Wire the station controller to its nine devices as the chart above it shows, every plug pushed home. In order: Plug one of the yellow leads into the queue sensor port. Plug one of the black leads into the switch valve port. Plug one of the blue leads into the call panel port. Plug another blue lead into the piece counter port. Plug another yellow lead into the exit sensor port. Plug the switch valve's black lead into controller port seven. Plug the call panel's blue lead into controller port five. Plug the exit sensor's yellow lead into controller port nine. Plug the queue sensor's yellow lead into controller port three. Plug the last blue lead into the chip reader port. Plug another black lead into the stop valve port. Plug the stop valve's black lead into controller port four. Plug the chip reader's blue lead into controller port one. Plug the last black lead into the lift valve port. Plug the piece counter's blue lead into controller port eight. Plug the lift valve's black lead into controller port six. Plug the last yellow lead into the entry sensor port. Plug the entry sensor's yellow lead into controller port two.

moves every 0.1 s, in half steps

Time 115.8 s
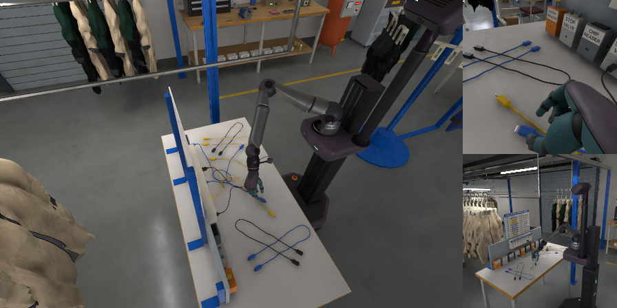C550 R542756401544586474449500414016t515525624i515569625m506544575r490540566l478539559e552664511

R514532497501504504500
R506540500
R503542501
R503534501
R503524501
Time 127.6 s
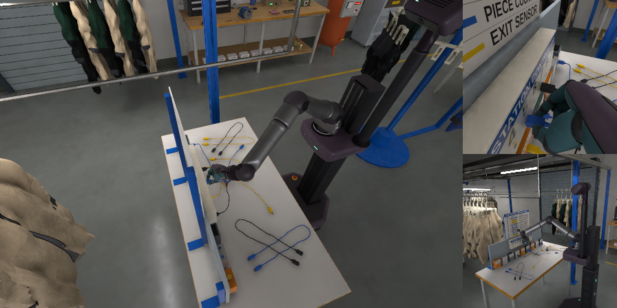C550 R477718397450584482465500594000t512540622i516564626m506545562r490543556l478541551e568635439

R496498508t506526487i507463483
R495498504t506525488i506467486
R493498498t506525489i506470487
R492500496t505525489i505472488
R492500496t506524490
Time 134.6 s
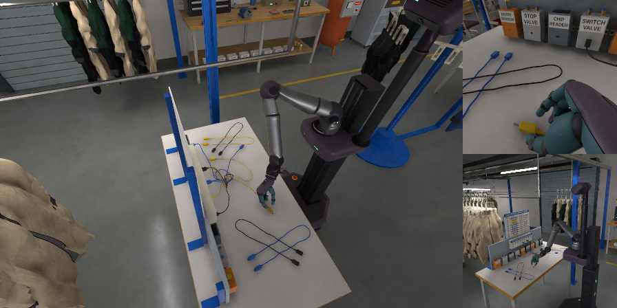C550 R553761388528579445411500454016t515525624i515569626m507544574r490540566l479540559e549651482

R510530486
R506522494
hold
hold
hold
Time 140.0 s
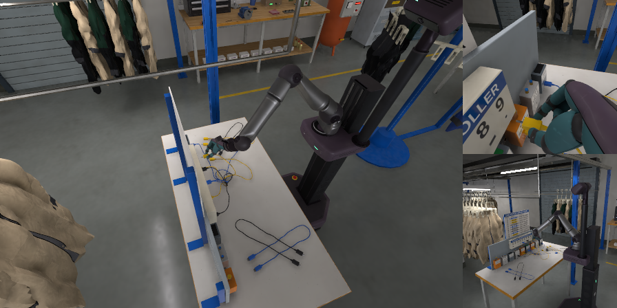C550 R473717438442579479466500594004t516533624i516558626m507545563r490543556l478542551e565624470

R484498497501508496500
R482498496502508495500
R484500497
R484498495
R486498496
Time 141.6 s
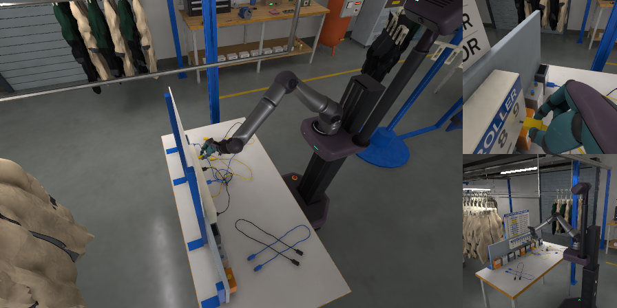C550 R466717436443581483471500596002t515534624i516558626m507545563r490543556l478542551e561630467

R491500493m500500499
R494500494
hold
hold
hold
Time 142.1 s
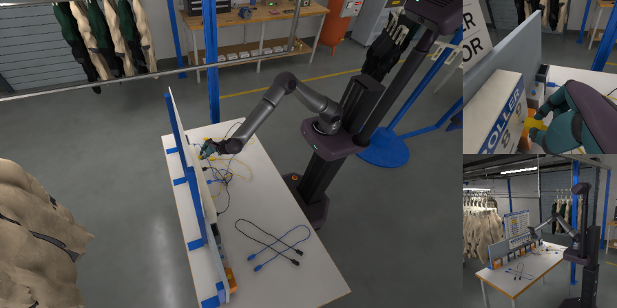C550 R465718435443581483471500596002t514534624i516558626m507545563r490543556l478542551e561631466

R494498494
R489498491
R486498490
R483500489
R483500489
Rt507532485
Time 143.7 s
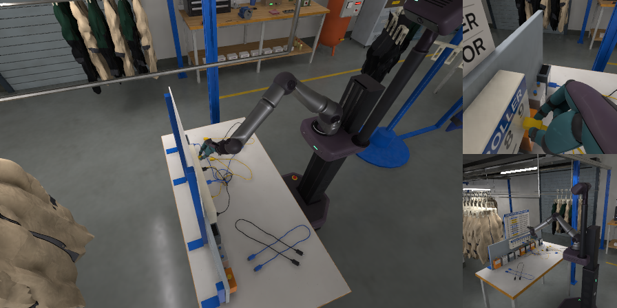C550 R464718435443580483471500596002t515534624i516558626m507545562r490543556l478542551e561631466

Rt504525490i505473488
R502498499t501509497i501491497
Rt500499500i500501500
R503494501t500497500i500503500
R520480510500502500500t500495500i500504500
R540466524498504501500t500493500i499506499m500499505r500498504l501498502
R564472550499508503500t500496500m500499504r500499503l500499503
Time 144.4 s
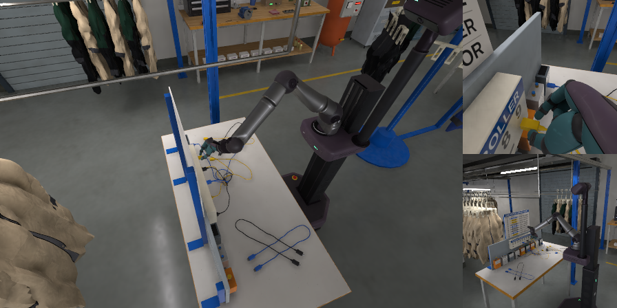C550 R467715436443580483471500596011t515529624i515564626m507545564r490542557l478542551e562628467

R579494574499512503500t500499500i500503499m499499508r500498507l501498505
R583530592501514502500m499500504l500499503
R578560598500514500500i500499500m500501504r500500504
R568584599500514500500m500500502r500500502l500500502
R561600595500516500500m500500502r500500502
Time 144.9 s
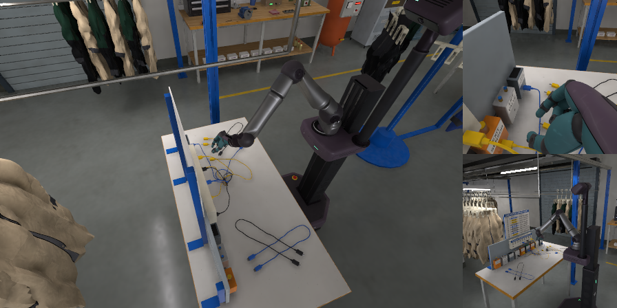C550 R480719450441579487478500598013t515527624i515567625m506544571r490541564l478540556e568621473

R551610592500516500500m500500502
R542614585498514501500m500500502r500500501l500500502
R530612574499512503500m500500502r500500501e453560512
R517604562499512503500
R504588543
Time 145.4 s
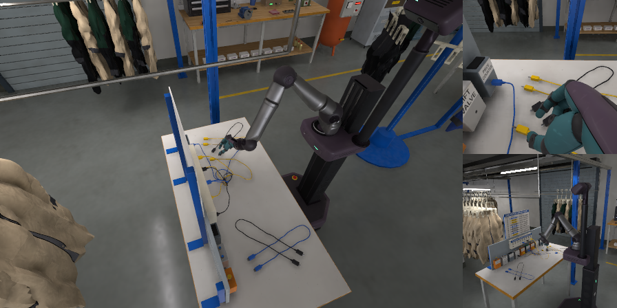C550 R488741467439579492488500599012t515527624i515566625m506544574r490540566l478540559e561630475

R493568528500506500500
R493544515
hold
hold
hold
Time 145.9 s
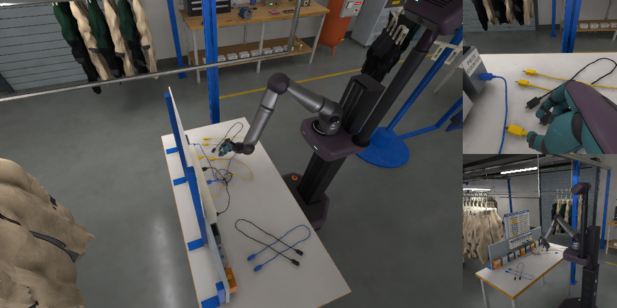C550 R487752472439579494491500600012t515527624i515566625m506544574r490541566l478540559e556637475

hold
R489510499t500497500i500503500
R478520499
R468532498500502500500
R461536499
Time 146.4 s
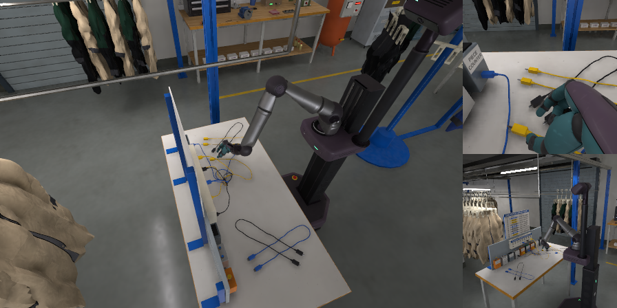C550 R484756471439579495492500600016t515525624i515569625m506544574r490541566l478540559e554640475

R461540499
R463542498
R470540498
R478538497
R485530499
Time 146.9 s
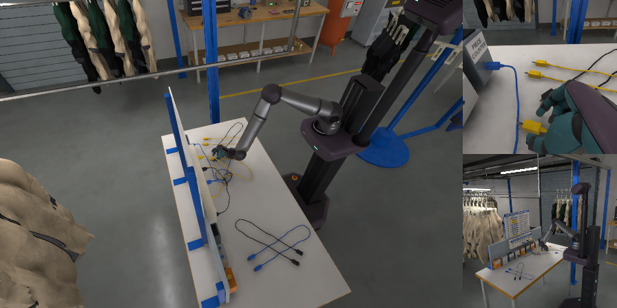C550 R477764471439579495492500600017t515525624i515569625m506544574r490541566l478540559e550649473

R492522501
R496512501
hold
hold
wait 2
Rt500504500i500496500
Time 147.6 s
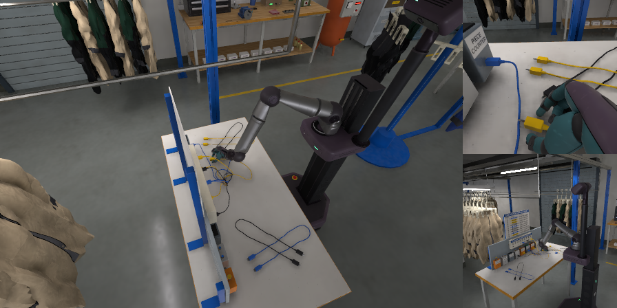C550 R476766471439579495492500600016t515525624i515569625m506544574r490540566l478540559e549652473

hold
Rt500504500i500496500
Rt500504500i500496500
Ri500496500
Rt500503500i500496500
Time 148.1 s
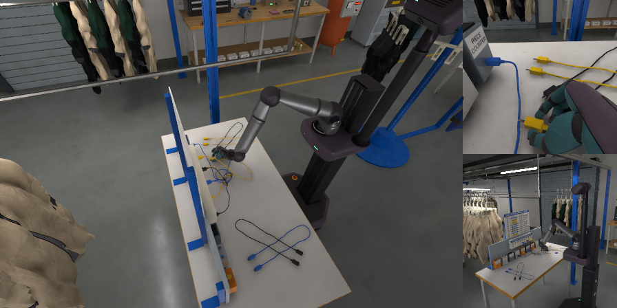C550 R476766471439579495492500600008t515530624i515563625m506544574r490540566l478540559e549652473

Rt499503500i500496500
Rt499503500i500496500
Rt500501500i500501500
Rt501504499i501495498r500500499
Rt501510497i502489496m500500497r500500497l501500498
Rt501515495i502484494
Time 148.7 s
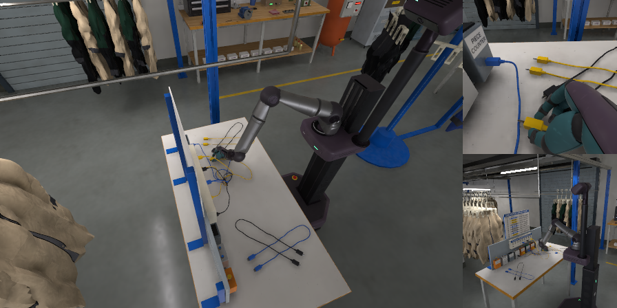C550 R476766471439579495492500600004t515533624i516560625m506544573r490540565l478540559e549652473

Rt501509497i502490497m500500497r500500497l501501497
Rt500505499i501495499m500500497r500500497
Rm500500497l500500498
Rm500500497r500500497l500500498
Rm500500497l500500498
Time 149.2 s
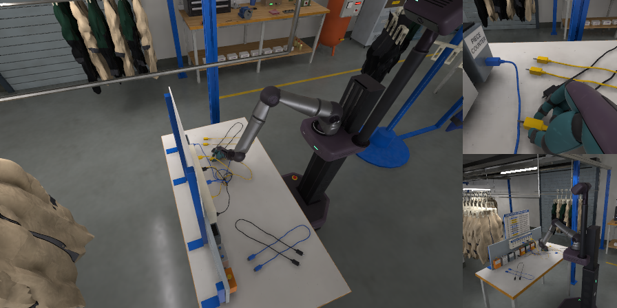C550 R476766471439579495492500600004t515533624i516560625m507544568r490540561l479540555e549652473

hold
R507482502m500500497r500501498l500501498
R514456504
R523420500501496502500
R534388495501494502500
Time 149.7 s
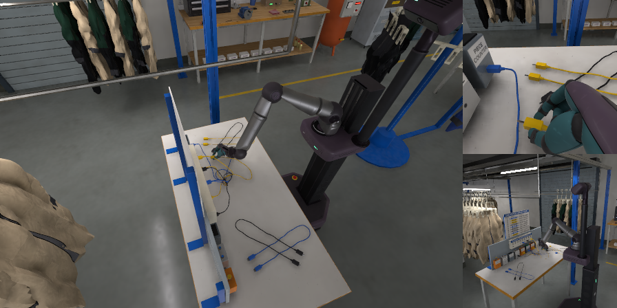C550 R478759471438579494491500600004t515533624i516560625m507544565r490541558l478541552e551647474

R540368482501490502500
R543360466500488500500
R544364443500486500500t502507498i501493498r499501499
R544374419500486500500t502509497i501491497m500501499l500500499
R543392396501486502500t501510497i501490497
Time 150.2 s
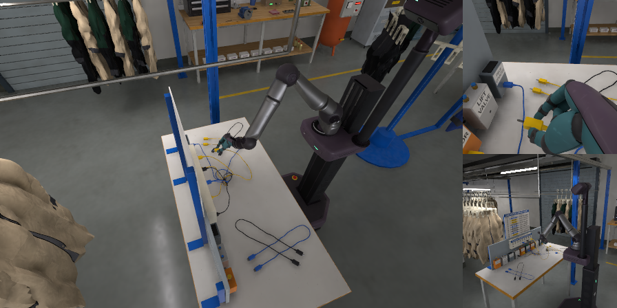C550 R486733461439578489483500599004t516533624i516560625m507545564r490542557l478541552e564625474

R543410379501488502500t501512496i502488496m500501499r500501499
R540428365499488503500t501513496i502487495m500500499
R540442357498490501500t501511496i502488496r500501499
R538452352498490501500t501510497i501490497
R536464348500490500500t501505499i501495499
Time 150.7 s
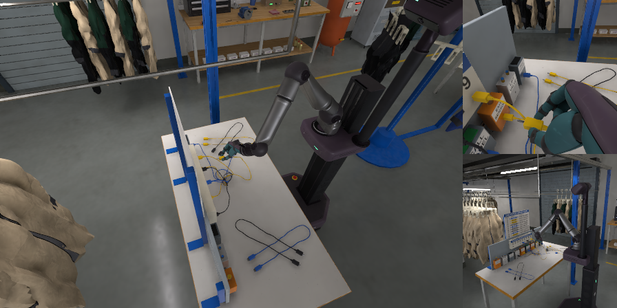C550 R493720437439578485476500597004t516533624i516559625m507545563r490543556l478541551e571619466

R534472347501490502500
R531478343501490502500m500500501r500500501
R524484344500492500500
R517488342498492501500
R507496347498492501500
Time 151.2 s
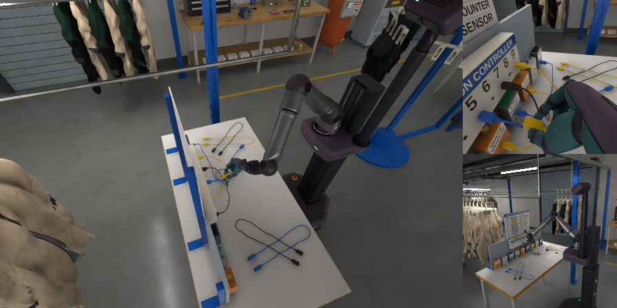C550 R498716402440577481470500595004t516533624i516560626m507545564r490543557l478541551e571624451

R494500360499492503500t500506498i500493498l501500501
R482504386499492503500t501508497i501492497l501500500
R471508415t501510497i502490497m500500499r500500499
R469508447t501508498i501492497l500500499
R478504474t501506499i501494498
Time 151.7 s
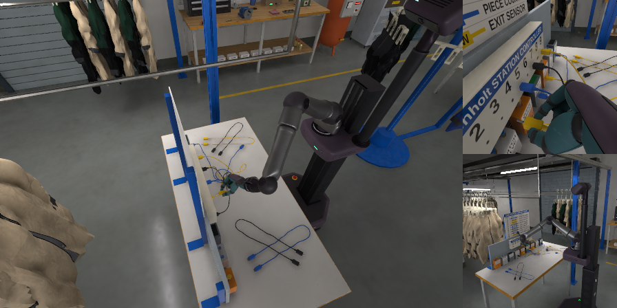C550 R494717382440577479466500594004t515533624i516559625m507545563r490543556l478541551e568635438

Rt500505499i500495498
R497498499m500500501l500500501
Rt501506498r500500501
hold
hold
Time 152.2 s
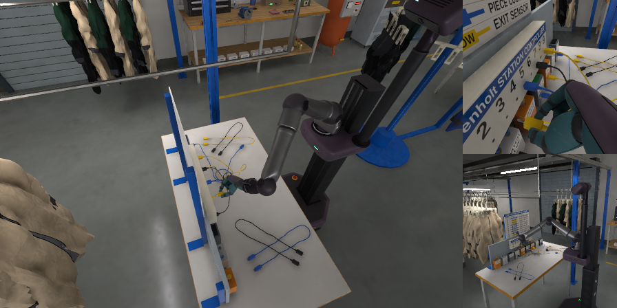C550 R493718381440577478466500594004t515533624i516560625m507545564r490543557l478541552e568637437

R494498500502502495500
R487498498504504488500
R481496494506504485500
R479496495505504484500
R482498496
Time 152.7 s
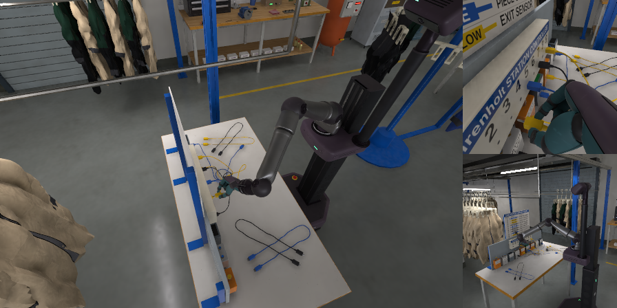C550 R490718380445582482468500595004t515533624i516560625m507545564r490543557l478541552e567640436

R482498498502502493500
R487498498
R489498498
R489498498
R491498499
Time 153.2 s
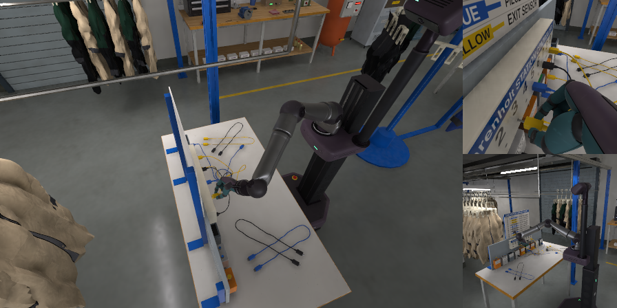C550 R487718379447583483469500595004t515533624i516560625m507545564r490543557l478541552e566644434

R494498500
hold
hold
R499498503t501506499i501492498
Rt501508498i501491497r500500499
Rt501510497i502489496m500500499l501500499
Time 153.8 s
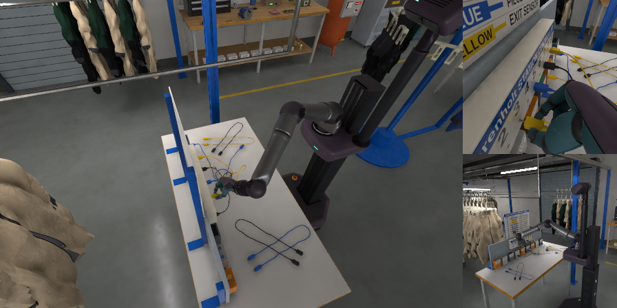C550 R486718379447583483469500595004t515533624i516560625m507545564r490543557l478541552e566645434

R499498503t502514495i503485495
R496498499t503525490i504476489m499500500l501500500
R492498496t505531485i506469484
R489498493
R489500491t505529486i504467483m500500499
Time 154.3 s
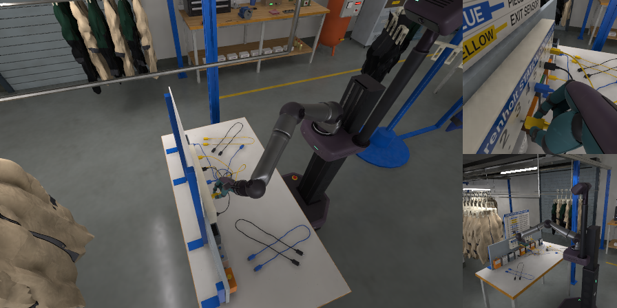C550 R486717379447583483469500595002t515536623i516560625m506545564r490543557l479541551e566646433

R489500493
Ri506468483l500501499
hold
hold
hold
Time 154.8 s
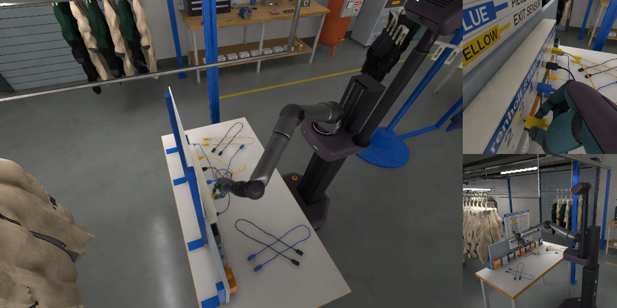C550 R485718378447583483469500595001t514536623i516560625m506545563r490543556l478542551e565647432

hold
R492500496
R487500494
R484500491
R482500489
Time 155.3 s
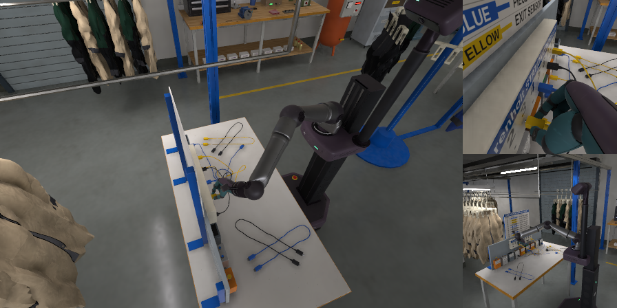C550 R484718378447583483469500595001t514536623i516560625m506545563r490543556l478542551e565648432

hold
R489500493
hold
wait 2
R495500498
R501498502
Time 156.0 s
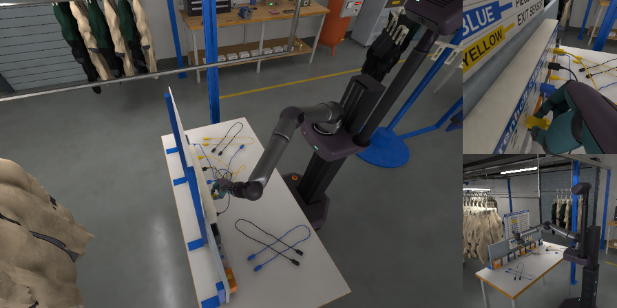C550 R483718377447583483469499595001t513537622i516561625m506545563r490543556l478542551e565649431

R503498503
R504498505
Rt505529486i506467483
hold
hold
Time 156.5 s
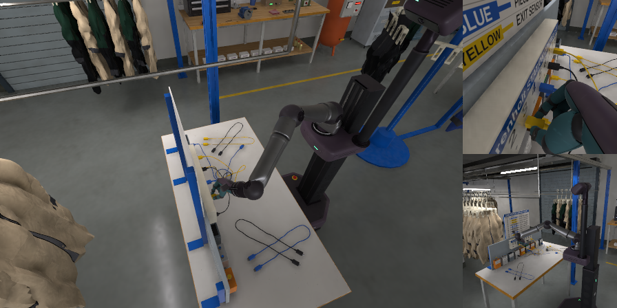C550 R484718378447583483469500595001t514536623i516561625m506545563r490543556l478542551e565647432

hold
Rt502515494i503482493
R499496503t500501500i500499500
Rt500498500i500502500
R503494501t500496500i499504500
R523476505i500503500
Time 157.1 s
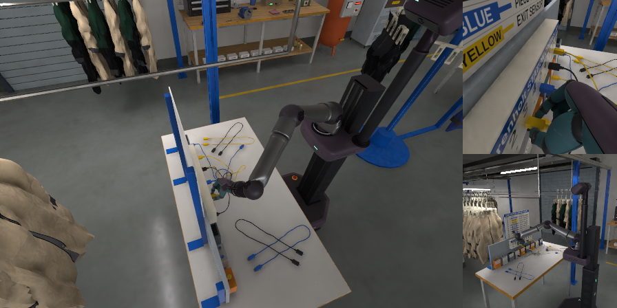C550 R484717378447583483469500595006t514534623i516564626m506545563r490543556l478542551e565647433

R551458508500498500500i500502500
R592454502499496503500
R625468493499492503500t500498500m500500502r500499502l500499501
R646498481499490503500t501497501m500499506l500498504
R654526474499490503500t501497501m500498507r500498506l501497504
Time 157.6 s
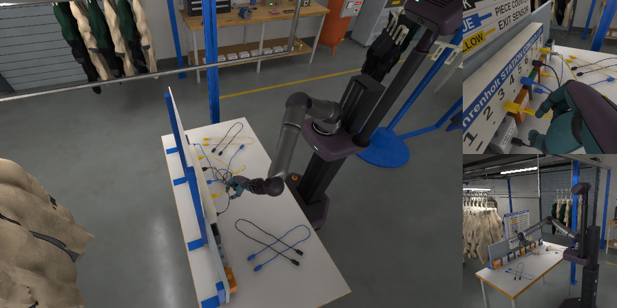C550 R501712376446582480465500594010t514530623i516566626m506544565r490542558l478541552e571635436

R652550469499490504500m500497505r500500504l501498505
R648568464499490504500t500499501i499500500m500498504r500499503l500500503
R641580460499490503500m500500502r500500502l500500503
R634592458499490503500m500500502r500500502
R624600455499490503500m500501502r500500502
